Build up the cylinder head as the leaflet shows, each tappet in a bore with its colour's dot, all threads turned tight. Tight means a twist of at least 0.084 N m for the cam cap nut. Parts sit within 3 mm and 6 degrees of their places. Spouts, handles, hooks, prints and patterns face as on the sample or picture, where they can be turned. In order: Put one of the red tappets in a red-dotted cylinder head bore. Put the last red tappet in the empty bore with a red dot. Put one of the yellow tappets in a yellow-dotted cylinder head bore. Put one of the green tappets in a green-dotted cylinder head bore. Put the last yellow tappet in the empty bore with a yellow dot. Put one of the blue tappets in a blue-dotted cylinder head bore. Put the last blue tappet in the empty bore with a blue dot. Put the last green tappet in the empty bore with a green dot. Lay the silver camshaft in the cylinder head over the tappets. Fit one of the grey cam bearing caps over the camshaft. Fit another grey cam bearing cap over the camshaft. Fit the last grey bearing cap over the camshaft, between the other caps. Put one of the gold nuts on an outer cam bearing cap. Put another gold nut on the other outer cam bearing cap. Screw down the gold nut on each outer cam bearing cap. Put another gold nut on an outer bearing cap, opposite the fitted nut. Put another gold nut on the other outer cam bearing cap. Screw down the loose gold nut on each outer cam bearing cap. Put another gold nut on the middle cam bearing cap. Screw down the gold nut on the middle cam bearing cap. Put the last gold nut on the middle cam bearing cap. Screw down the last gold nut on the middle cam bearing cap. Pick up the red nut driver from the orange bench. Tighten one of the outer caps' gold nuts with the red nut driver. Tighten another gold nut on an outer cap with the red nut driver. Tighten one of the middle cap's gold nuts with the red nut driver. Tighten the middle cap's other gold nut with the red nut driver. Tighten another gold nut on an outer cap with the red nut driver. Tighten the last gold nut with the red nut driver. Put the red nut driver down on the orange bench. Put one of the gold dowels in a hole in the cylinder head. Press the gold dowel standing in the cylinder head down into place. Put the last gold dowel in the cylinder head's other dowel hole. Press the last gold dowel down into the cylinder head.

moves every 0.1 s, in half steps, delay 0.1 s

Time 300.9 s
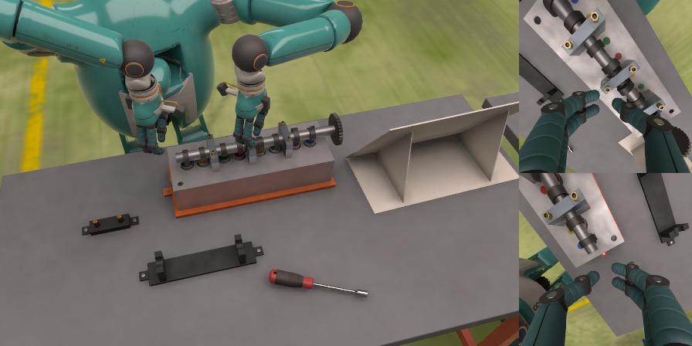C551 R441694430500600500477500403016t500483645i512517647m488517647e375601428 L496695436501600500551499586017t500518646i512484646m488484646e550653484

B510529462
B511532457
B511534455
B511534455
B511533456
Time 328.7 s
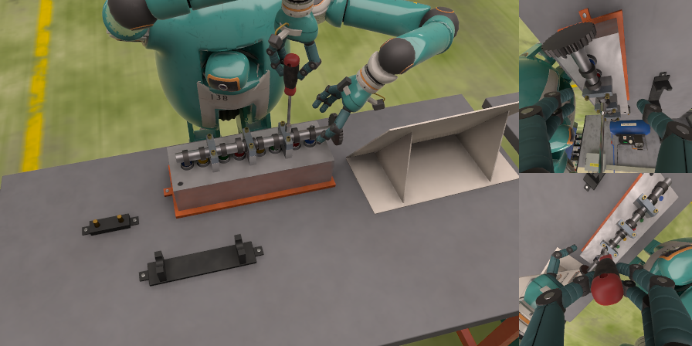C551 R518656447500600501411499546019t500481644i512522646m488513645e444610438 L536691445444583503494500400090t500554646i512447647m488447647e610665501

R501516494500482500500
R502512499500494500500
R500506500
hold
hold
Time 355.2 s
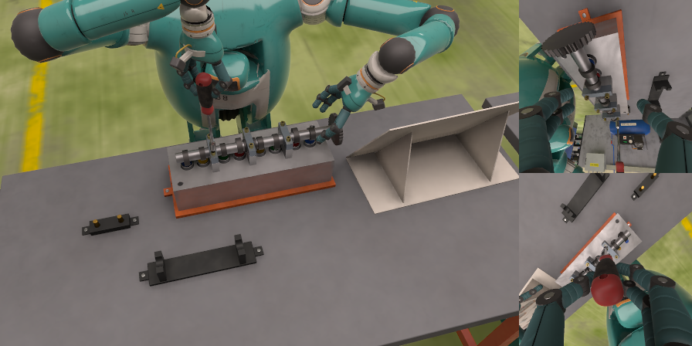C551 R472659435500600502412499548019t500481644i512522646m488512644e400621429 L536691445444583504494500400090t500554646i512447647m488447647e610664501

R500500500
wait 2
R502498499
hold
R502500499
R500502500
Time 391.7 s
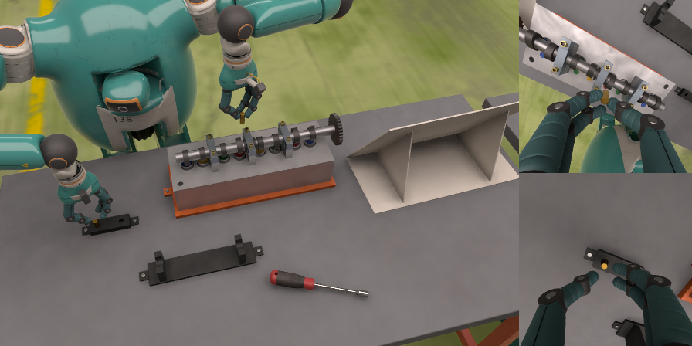C551 R398730405500600501578499563019t500481645i512518646m488518647e326652394 L493686451500600499422500438002t500510645i512489647m488494645e543642507

L596504548
L596506548500500500500
L593516548
L588530544
L580546540
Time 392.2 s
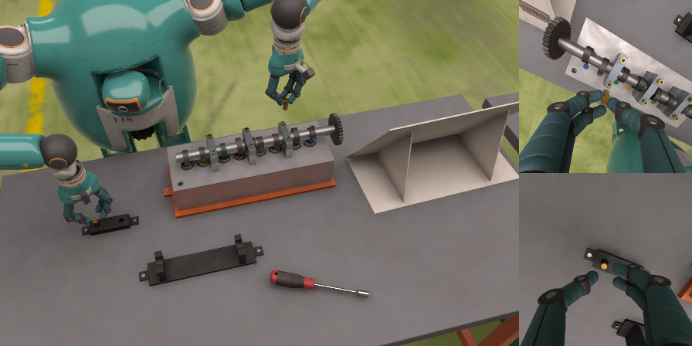C551 R398730405501600501577499563019t500481645i512518646m488518647e326652394 L519689464500600500422500438002t500510645i512489647m488494645e538635537

L567560534
L551570526
L533574516
L518564509
L507546503
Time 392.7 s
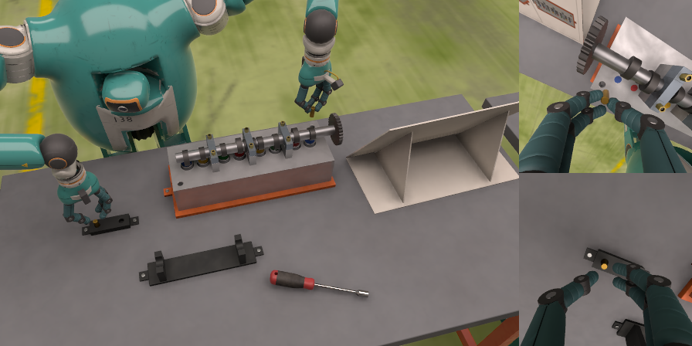C551 R398730405500600501577499563019t500481645i512518646m488518647e326652394 L533706471500600500422500438002t500510645i512489647m488494645e535633543

L501528502
L498514501
L500504500
hold
hold
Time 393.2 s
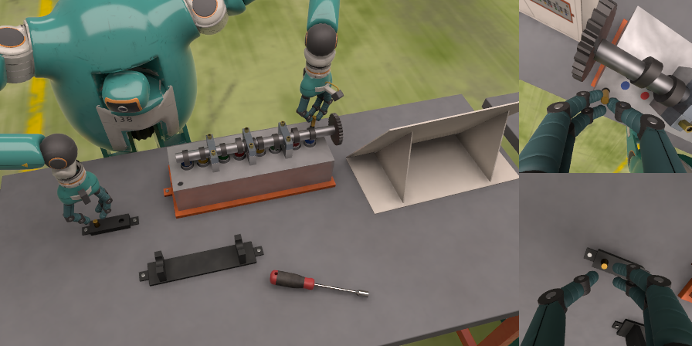C551 R398730405500600501577499563019t500481645i512518646m488518647e326652394 L534711471500600500422500438002t500510645i512489647m488494645e536633543

hold
R499504498 L499502498502500499500
R499510498 L499504498503500498500
R498520497 L497508499505500497500
R498526497 L497510499504500495500
R499526498 L499508498
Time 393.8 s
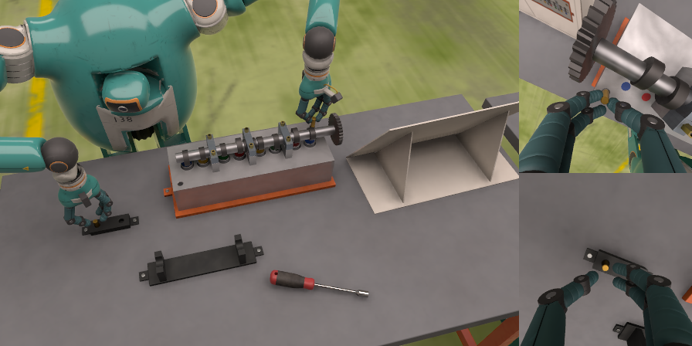C551 R397734405500600501577499563019t500481645i512518646m488518647e326654394 L533713471503600503421504438002t500510645i512489647m488494645e537635541

R500524500 L500504500
R500516500
R500508500 L501502502
R500504500
hold
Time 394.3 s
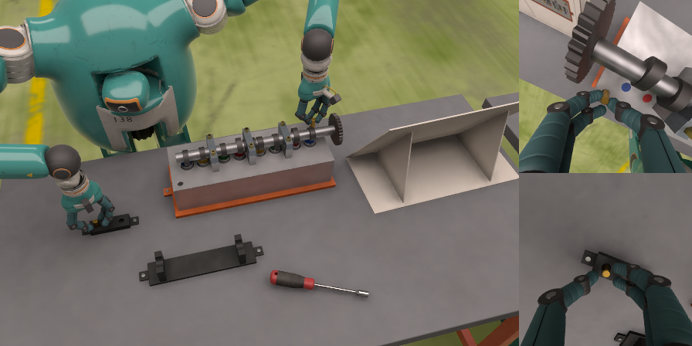C551 R397737405501600501577499563019t500481645i512518646m488518647e327656393 L533713471503600503422504438002t500510645i512489647m488494645e537635541

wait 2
Lt500498499i500503499
Lt500499500i500501500
Lt500502500i500498500m500498500
Lt500503500i500497500m500497500
Lt500504500i500496500m500495500
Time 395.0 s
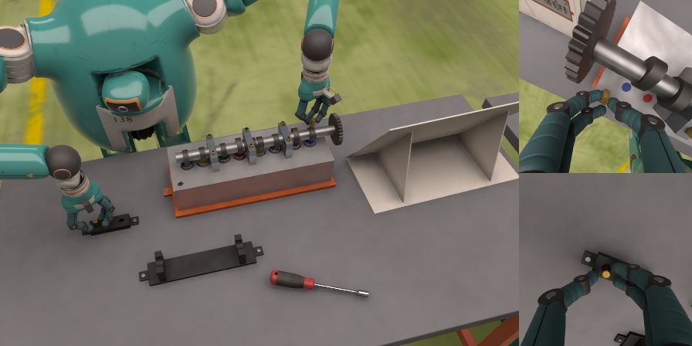C551 R397738405500600501577499563019t500481645i512518646m488518647e327656393 L533714471503600503422504438004t500512646i512487647m488494645e537635541

Lt500508500i500493500m500491501
Lt500515500i500486500m500482501
Lt500518499i500483499m500479501
Lt500514500m500483501
hold
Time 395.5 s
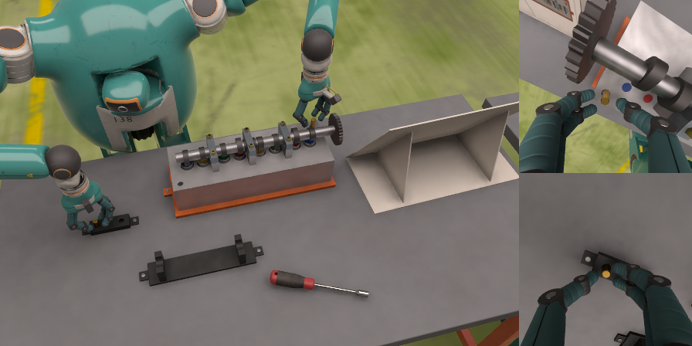C551 R397737405500600501577499563019t500481645i512518646m488518647e327656393 L533714471503600503422504438040t500529645i512472647m488474646e537635541

Li500497500
hold
L500496500
L500490500
L501480502
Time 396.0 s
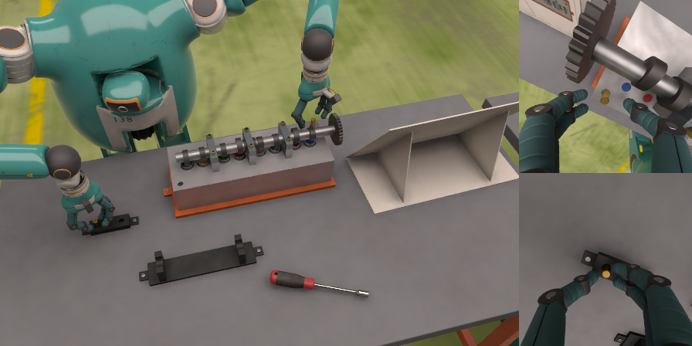C551 R397737405500600501577499563019t500481645i512518646m488518647e327656393 L533713471503600503422504438050t500534646i512467646m488467647e537635541

L504472502
L512474507
L527486515498500504500
L537496523
L537500523497500502500
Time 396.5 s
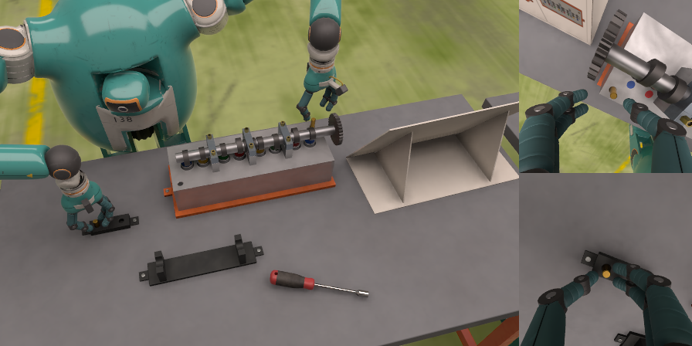C551 R397737405501600501577499563019t500481645i512518646m488518647e326656393 L539708474501600502422502438050t500534646i512467646m488467647e534631545

L526500516497500502500
L513500508
L504500502
hold
hold
hold
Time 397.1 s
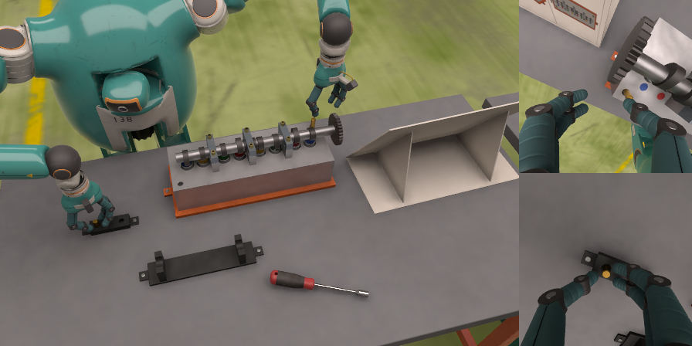C551 R397737405500600501577499563019t500481645i512518646m488518647e326656393 L542708476500600500422501438050t500534646i512467646m488467647e532630547

L500504500
L500508500
L498512501
L498512501
L500512500
L500514500
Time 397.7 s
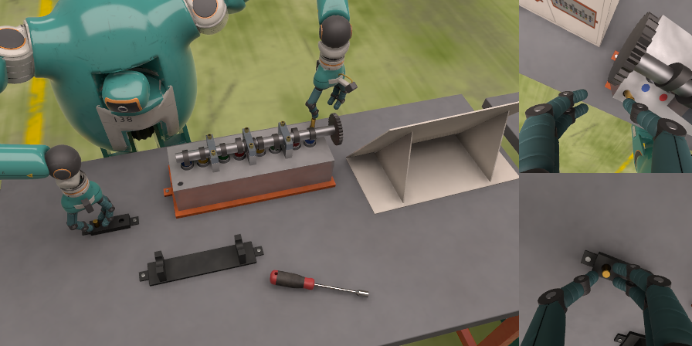C551 R397737405501600501577499563019t500481645i512518646m488518647e326656393 L542710476500600500422500438049t500533645i512467646m488467647e532630547

L500514500
L500514500
Lt500504501
Lt500505501
Lt500506502
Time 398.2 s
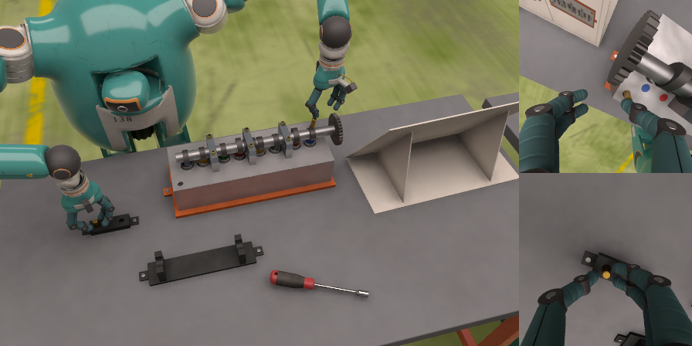C551 R397738405501600501577499563019t500481645i512518646m488518647e327656393 L542710476500600499421499438047t500531644i512467646m488467647e532630547

R502498499 Lt500507502
Lt500508502
L499516498
L498520497t500509503
hold
L499520498t500511503
Lt500513503
Lt500514503
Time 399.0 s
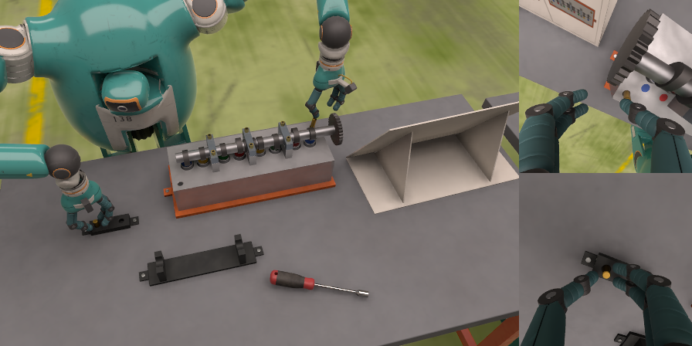C551 R397737405501600501577499563019t500481645i512518646m488518647e327656393 L542711476500600499421499438045t500529644i512467646m488467647e532630547

Lt500515503
L498522497t500517503
L497524495t500518503
L495526493
L495528493t500520504
Lt500521504
L497528495t500523504
Lt500524504
Lt500525504
Lt500526503
L495530493
L493534493t500526503
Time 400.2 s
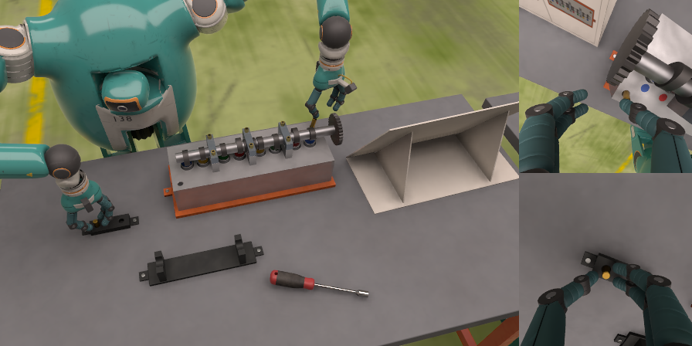C551 R397737405501600501577499563019t500481645i512518646m488518647e327656393 L542711476499600499421498438044t500529644i512467646m488467647e533630547

L492536491t500527503
L493538493
L494538492t500529503
hold
Lt500510500
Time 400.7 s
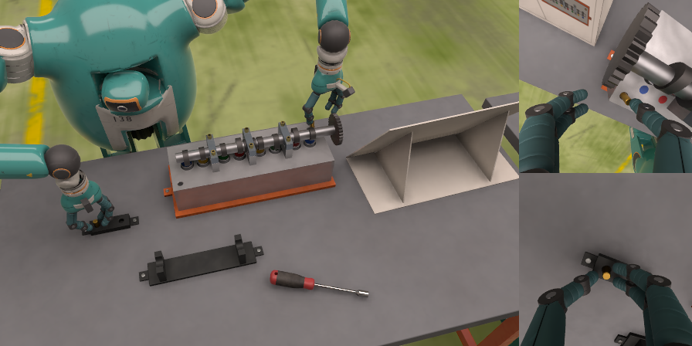C551 R397738405500600501577499563019t500481645i512518646m488518647e326656393 L541716475499600500421499438069t500553647i512467646m488467647e534632545

Lt500488500
Lt500481499
R498504501500500500500 Lt500483499
Lt500487499
L502504503t500487499
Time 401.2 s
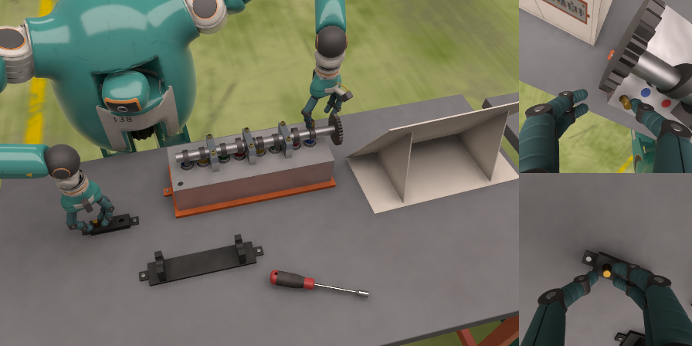C551 R397737404501600501577499563019t500481645i512518646m488518647e326656393 L540715474500600500421500438058t500542646i512467646m488467647e534632544

Lt500487498
L506502505t500486498
Lt500488498
Lt500488498
Lt500487498
R501500502 L506498505
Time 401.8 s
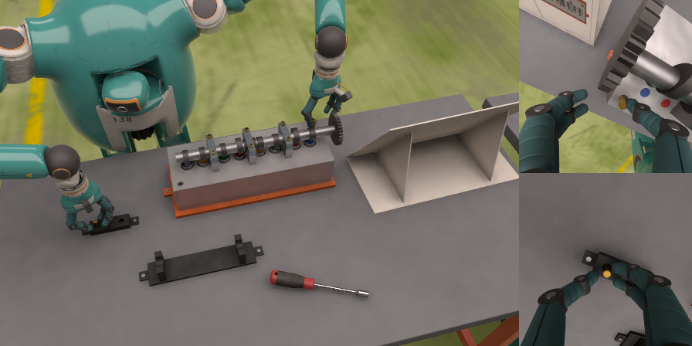C551 R397737404501600501577499563019t500481645i512518646m488518647e326656393 L540716474500600500421500438053t500537646i512467646m488467647e534632544

L506494505t500487498
L506488505t500487498
L506486505t500487498
L508486504t500487498
L511488505t500487497
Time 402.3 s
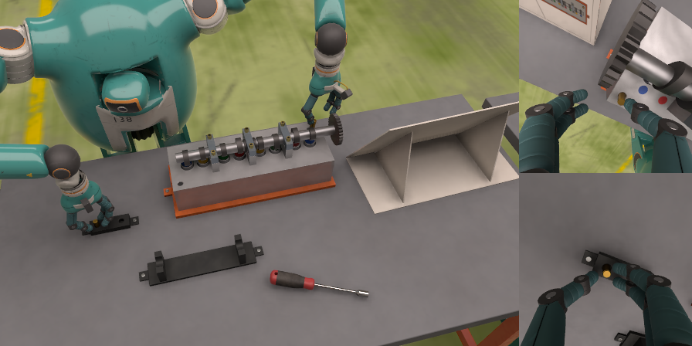C551 R397737405501600501577499563019t500481645i512518646m488518647e326656393 L540713475500600500421500438049t500534646i512467646m488467647e534631545

L512492507e498502508
L510498508t500495499
L510498508t500495499
L508500509t500498500
Lt500506501
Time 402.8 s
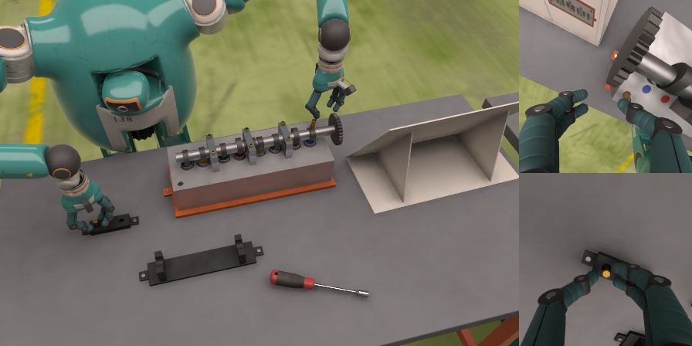C551 R397737405501600501577499563019t500481645i512518646m488518647e326656394 L542711476500600500422501438041t500526644i512467646m488467647e533631547

Lt500508501
hold
Lt500504501
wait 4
Lt500501500
L501502497
hold
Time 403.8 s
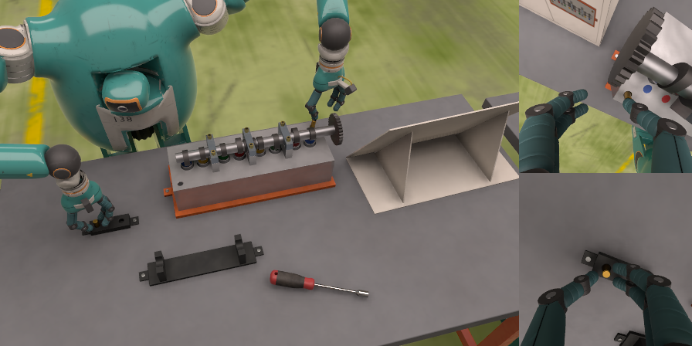C551 R397737405501600501577499563019t500481645i512518646m488518647e326656394 L542711476500600500422501438049t500534646i512467646m488467647e533631547

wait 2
L500504500t500502500
L500508500
L500512500
L500516500
L501520502
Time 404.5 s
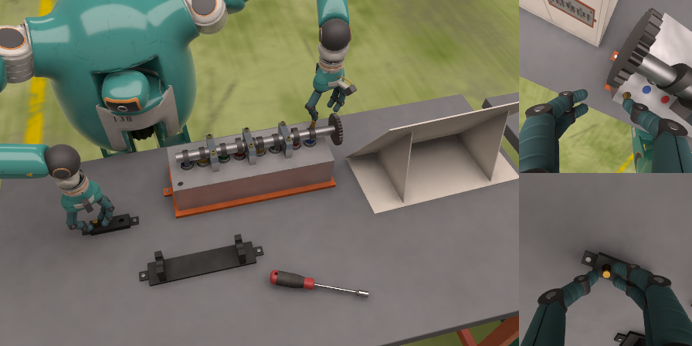C551 R397737405501600501577499563019t500481645i512518646m488518647e326656394 L542712476500600499421500438048t500533644i512467646m488467647e533631547

L501524502
L502526503t500504502
L503528505
Lt500501502
L503522505
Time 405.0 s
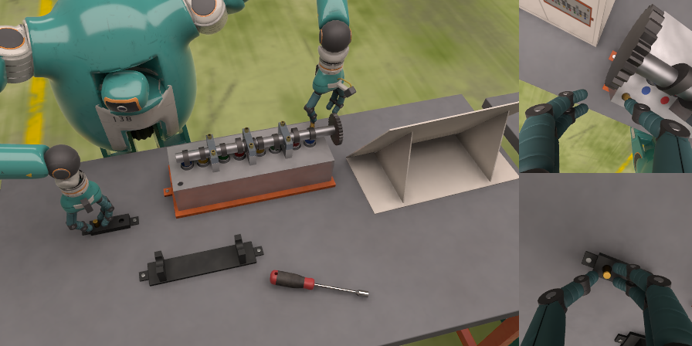C551 R397738405501600501577499563019t500481645i512518646m488518647e326656394 L542713476499600498421498438052t500536645i512467646m488467647e533631546

Lt500500502
hold
Lt500499502
Lt500499502
hold
L505524504
L505526504
L504528502t500499501
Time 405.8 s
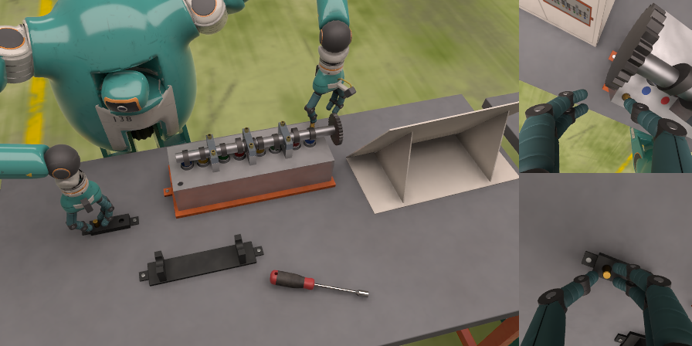C551 R397737405501600501577499563019t500481645i512518646m488518647e326656394 L542714476499600498421498438051t500535646i512467646m488467647e533631546

L502528503t500498501
hold
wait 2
L506530505
L506534505
hold
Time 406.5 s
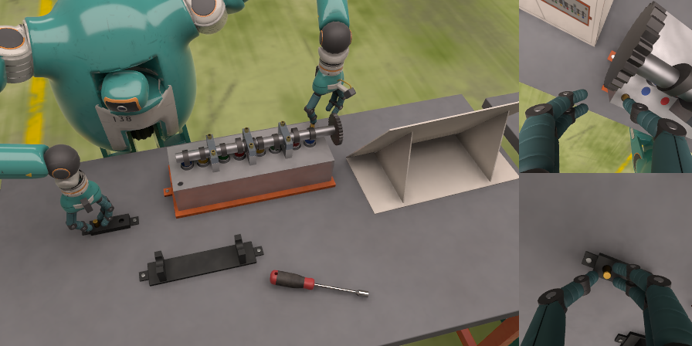C551 R397737405501600501577499563019t500481645i512518646m488518647e326656394 L541714475498600497421496438049t500534645i512467646m488467647e533631546

hold
Rt500504500i500496500m500495500 L502518503504500495500t500501502
Rt500505500i500495500 L501504502502500499500
Rt500505500i500495500m500494500 L500498500502500499500
Rt500505500i500495500m500494500 L500490500
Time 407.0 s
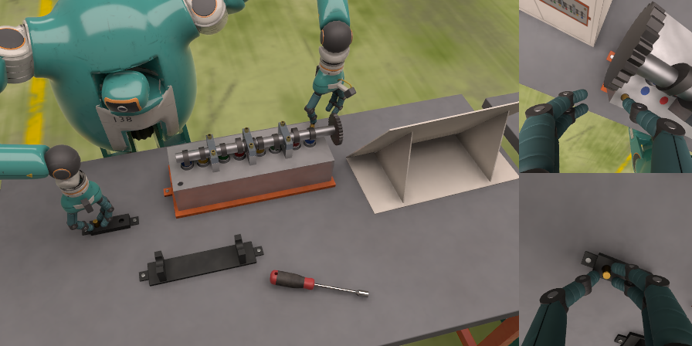C551 R397738405501600501577499563012t500485645i512514647m488514647e326656393 L541714475496600496421494439049t500533647i512467646m488467647e533631547

Rt500505500i500495500m500494500 L498474501t500501500
Rt500505500i500495500m500494500 L498462501t500500499
Rt500501500i500499500m500497500 L500460500t500500498
Rt500503498i500496498m500498498 L502462499
Rt500504497i500495497m500498498 L502474499
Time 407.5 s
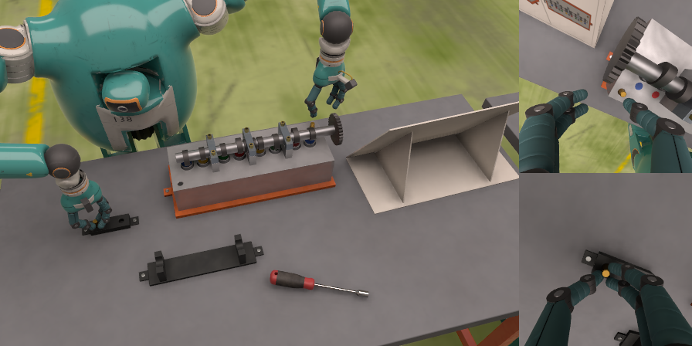C551 R397737405501600501577499563004t500489646i512512648m488507647e326656394 L541706475498600497421496439050t500534646i512467646m488467647e531629549

Rt500506498i500494498m500497499 L500490500
Rm500498500 L500498500
hold
Rt500504499
hold
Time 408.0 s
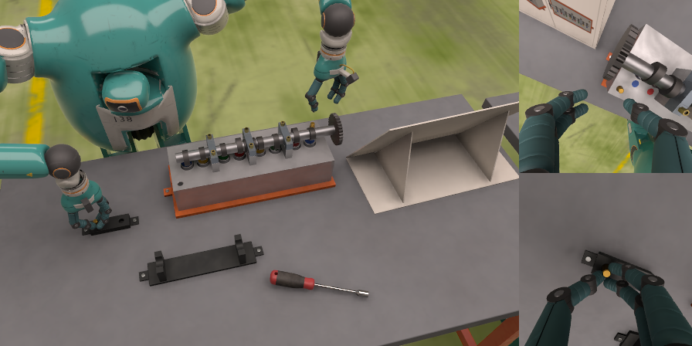C551 R397737405501600501577499563001t500491645i512512647m488504646e326656394 L541703475498600497421496439050t500534645i512467646m488467647e531629549

R500498500
R500494500
R501484502
R504472502
R515460504500506500500
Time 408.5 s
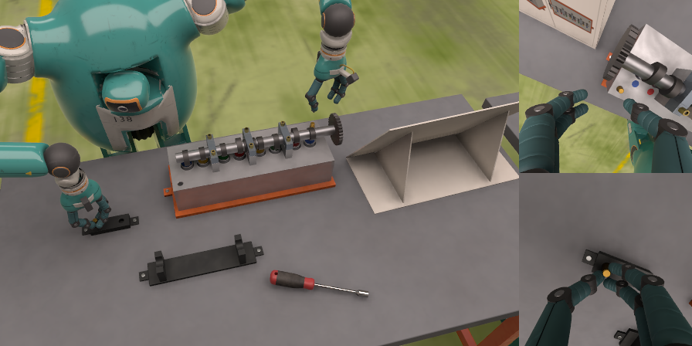C551 R397734405501600501577499563001t500490646i512512647m488504645e326654394 L541703475498600497421496439050t500534645i512467646m488467647e531629549

R528450510500512500500
R550442517500518500500
R568438522500524500500e566468484
R578438526500530500500
R582440529501532502500
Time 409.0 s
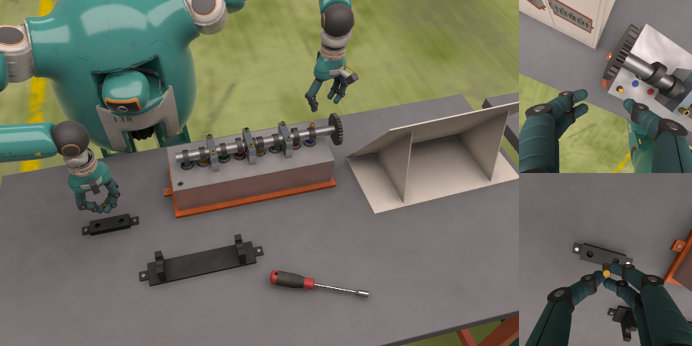C551 R410720408501600500586499550001t500490646i512512647m488504645e340647391 L541703475498600497421496439050t500534645i512467646m488467647e531629549

R585442529500532500500
R585444529500532500500
R585444529500532500500e588466508
R585448529502532499500e587466514
R581468527500532500500t500503498i500493497e583476516
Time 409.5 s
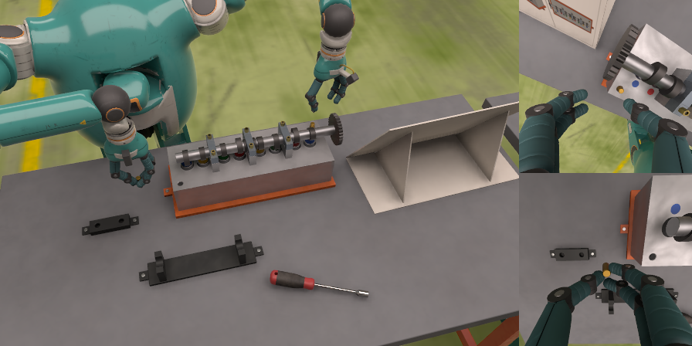C551 R433704416500600500598500522001t500490646i512512648m488504645e365638391 L541703475498600497421496439050t500534645i512467646m488467647e531629549

R575494524500528500500e578494515
R561522519499522498500e562508513
R545548513499518498500
R527552508
R512544504502504499500
